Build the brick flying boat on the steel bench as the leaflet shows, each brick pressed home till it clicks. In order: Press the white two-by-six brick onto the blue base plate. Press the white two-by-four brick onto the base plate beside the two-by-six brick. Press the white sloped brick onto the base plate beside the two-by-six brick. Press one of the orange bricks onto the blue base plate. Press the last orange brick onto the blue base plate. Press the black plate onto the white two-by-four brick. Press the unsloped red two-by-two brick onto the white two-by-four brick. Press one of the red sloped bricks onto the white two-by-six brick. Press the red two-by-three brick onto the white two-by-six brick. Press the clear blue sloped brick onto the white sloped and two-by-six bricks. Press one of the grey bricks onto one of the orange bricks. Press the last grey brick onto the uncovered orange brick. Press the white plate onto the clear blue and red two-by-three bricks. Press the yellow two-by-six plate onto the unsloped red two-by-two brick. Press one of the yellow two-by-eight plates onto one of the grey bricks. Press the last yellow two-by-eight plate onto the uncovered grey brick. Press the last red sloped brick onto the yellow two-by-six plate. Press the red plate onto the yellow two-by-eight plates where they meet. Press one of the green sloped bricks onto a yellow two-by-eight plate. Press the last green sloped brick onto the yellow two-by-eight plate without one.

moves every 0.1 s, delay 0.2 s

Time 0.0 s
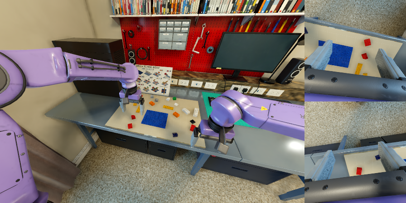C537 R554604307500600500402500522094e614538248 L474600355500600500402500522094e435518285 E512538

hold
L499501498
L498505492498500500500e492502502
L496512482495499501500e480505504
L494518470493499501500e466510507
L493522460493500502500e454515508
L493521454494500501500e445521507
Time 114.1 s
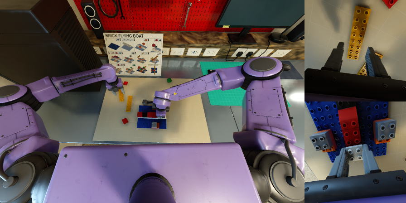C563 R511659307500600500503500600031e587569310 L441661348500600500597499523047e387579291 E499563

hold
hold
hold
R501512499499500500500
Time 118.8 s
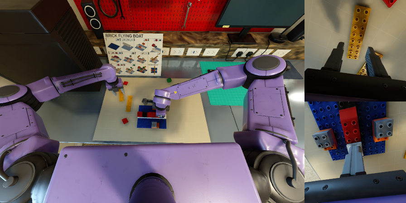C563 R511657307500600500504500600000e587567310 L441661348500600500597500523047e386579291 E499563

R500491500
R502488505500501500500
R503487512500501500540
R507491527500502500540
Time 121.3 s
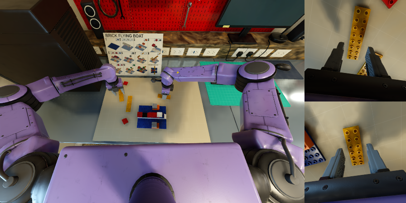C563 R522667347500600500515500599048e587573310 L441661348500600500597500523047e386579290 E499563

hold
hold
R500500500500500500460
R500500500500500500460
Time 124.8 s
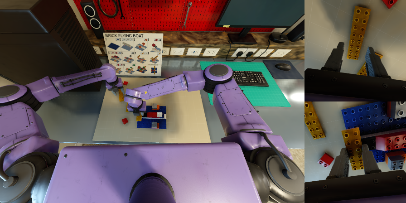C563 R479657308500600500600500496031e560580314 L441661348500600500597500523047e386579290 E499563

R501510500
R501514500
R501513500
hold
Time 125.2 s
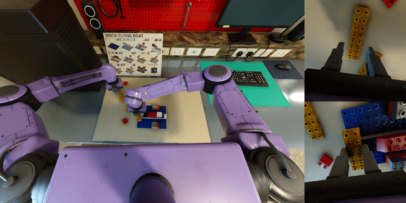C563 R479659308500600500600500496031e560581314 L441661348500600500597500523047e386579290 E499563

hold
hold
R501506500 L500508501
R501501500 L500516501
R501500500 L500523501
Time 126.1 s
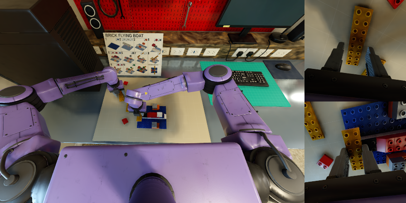C563 R479659308500600500600500496031e560581314 L441668348500600500597500523047e388581291 E499563

hold
hold
hold
R500500499500501500510 L500500500500500500460
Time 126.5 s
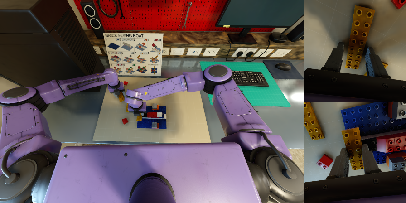C563 R479659308500600500600500496031e560581314 L441670348500600500597500523047e388583291 E499563

L500500500500500500460
L500500500500500500469
R500500500
hold
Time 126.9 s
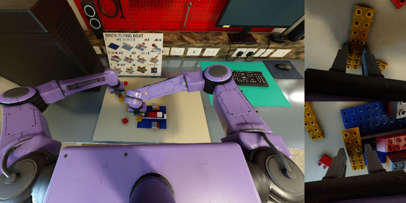C563 R479659308500600500600500496041e560581314 L441670348500600500597500523031e388583291 E499563

hold
R501489501
R502479503
R509474512500506500500
R517477524500512499500 L500498500
R526485537500519499500 L500489500
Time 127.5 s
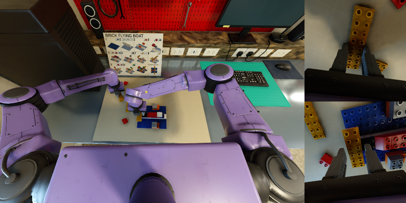C563 R480655308500600500600500495041e561579314 L441670348500600500597499523031e388583291 E499563

R533493547500523500507 L501478500
R537501551500525500500 L504468499500501501500
R539505553500526500500 L509463496500502501500
R539508553500526500500 L524465488499504500500e501487503
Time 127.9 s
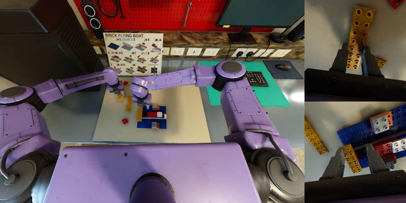C563 R488650320500600500597500475048e568576314 L441666348501600500597499523031e388582291 E499563

R539509554500526500500 L539470481499505500500e506490507
R539510554500526500500 L553479475499507500500e516494515
R540510554500526499500 L562485472500507500500e524494521
R540510554501526499500 L566492470500508500500e528496523
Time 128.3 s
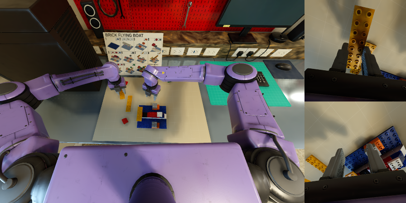C563 R500652337500600500586500449048e577577313 L449655345500600500598500519031e387576291 E499563

R540510553501526500500 L567495468500508500500e534499525
R539509554501526500500 L567496468500508500500
R539510554501525500500 L567497468500508499500
R538510554500525500500 L567499468500508499500e546500524
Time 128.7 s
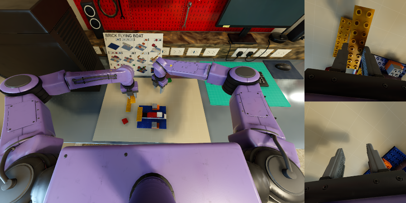C563 R513656354500600500567500426048e581580311 L470653335500600500599500511031e396576298 E499563

R538510553501525500500 L565500469500508499500e549501522
R535509549501524500500 L558503472500507500500e547504518
R532508544501522499500 L550505476500506500500e543506514
R524505535500517499500 L536508483
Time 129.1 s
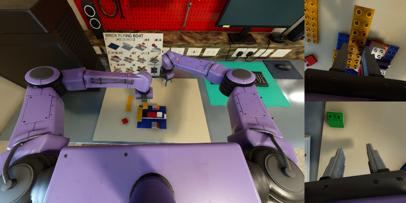C563 R525659372500600500544500410048e580582311 L491652325500600500600500502031e410575306 E499563

R518504526500512499500 L523510489500503499500
R510502515501507500500 L512508494
R504501507501503500500
hold
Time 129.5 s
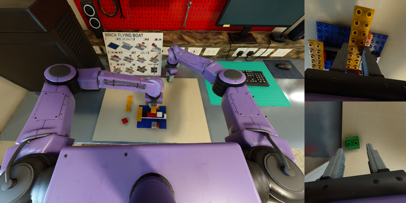C563 R533660383500600499527499404048e574584312 L502654320500600500600500497031e422576310 E499563

hold
hold
hold
L500503500
L501506499
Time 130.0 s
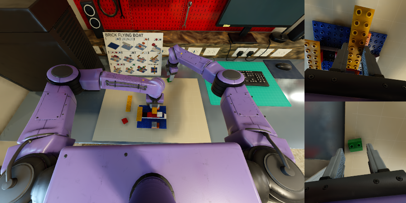C563 R534660384500600500525500403048e573585313 L503655319500600500600500497031e423577310 E499563

L501507499
L501506499
L500504500
L500503500
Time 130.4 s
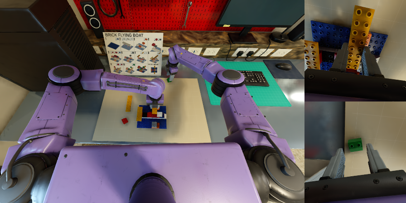C563 R534660384500600500525500403048e573585313 L504656319500600500600500497031e423578310 E499563

L500504500
L500506500
L500510500
L500514499
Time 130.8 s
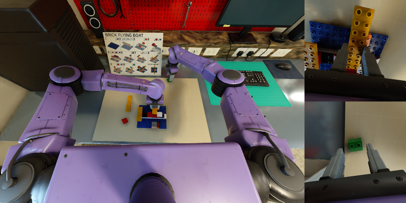C563 R534660384500600500525500403048e573585313 L504657319500600500600500497031e424578310 E499563

L500514499
hold
hold
hold
L500506499
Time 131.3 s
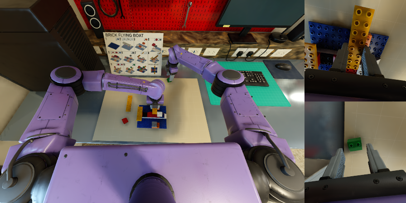C563 R534660384500600500525500403048e573585313 L504658320500600501600500497031e424579311 E499563

L500501499e498503499
L500500499
L500500499499500500510
hold
L500499500
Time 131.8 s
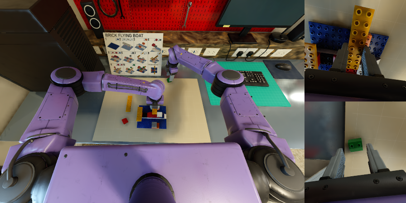C563 R534661384500600500525500403048e573585312 L504659319500600501600500497031e424580310 E499563

hold
L500498501
L499490500
L497482501
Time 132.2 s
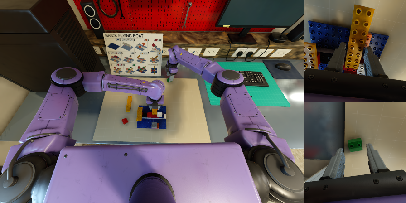C563 R534661384500600500525500403048e573585313 L504659319500600500600500497041e424580310 E499563

L488477504
L477479508500500500507e478489495
L461486514e465494490
L448496519e456498485
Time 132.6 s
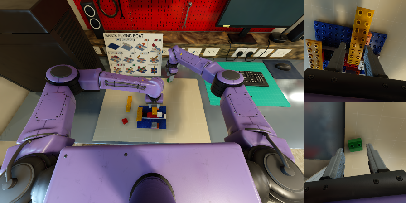C563 R534661384500600500525500403048e572585313 L502654320500600500600500497041e422577310 E499563

L439504522e451503480
L436510523e452506477
L436513522e455508475
L438515522500499501500e460507475
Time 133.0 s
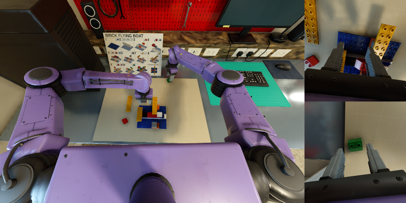C563 R534661384500600500525500403048e573585312 L486652326501600500600499497048e409576306 E499563

L443516520e466508476
L450516518
L462516513
L474514509
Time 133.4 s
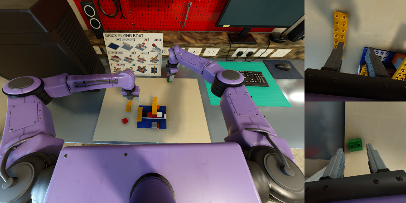C563 R534661384500600500525500403048e573585313 L467657333500600500600500497048e395578298 E499563

L486510505
hold
hold
hold
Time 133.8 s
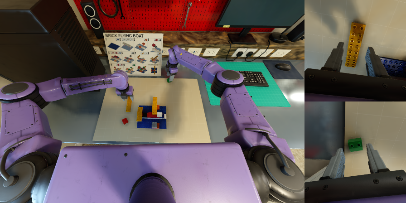C563 R534661384500600500525500403048e573585313 L458661336500600500600500497048e390580294 E499563

hold
L500507500
L500515500
L500522499
L500523499
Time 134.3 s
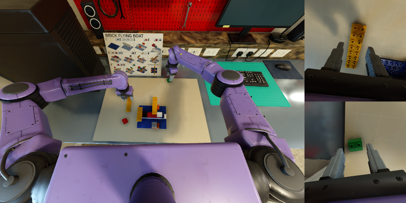C563 R534661384500600500525500403048e573585313 L458662336500600500600500498048e390580294 E499563

L500519499
L500512500
hold
hold
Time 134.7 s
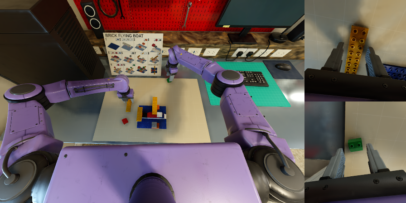C563 R534661384500600500525500403048e573585312 L458669336500600500600500498048e392583294 E499563

hold
L500500500500500500460
L500500500500500500460
L500500500500500500469
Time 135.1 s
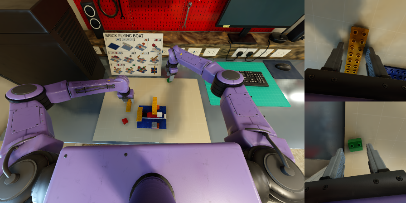C563 R534661384500600500525500403048e573585313 L458670336500600500600500498046e392583295 E499563

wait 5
L500491500
L500480499e495494497
L502469498
L505463495
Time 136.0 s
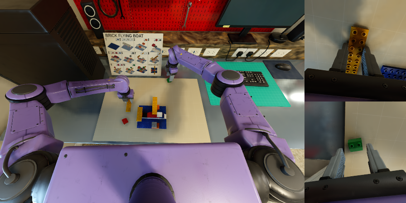C563 R534661384500600500525500403048e573585312 L458670336500600500600500498031e392583294 E499563

L516463485
L528467474
L539474464499501500500e512488511
L546481458e518493515
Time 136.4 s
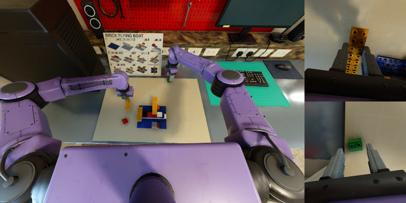C563 R534661384500600500525500403048e573585313 L460659334500600501600500498031e390579294 E499563

L549486455
L551489453
L551491452
L551493452e543494523
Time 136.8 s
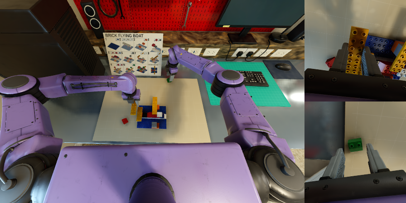C563 R534661384500600500525500403048e573585313 L473652322500600500600500497031e395575298 E499563

L551497452e546497522
L549500455e549501520
Re500501500 L542507460e546506516
L534513468e540511511
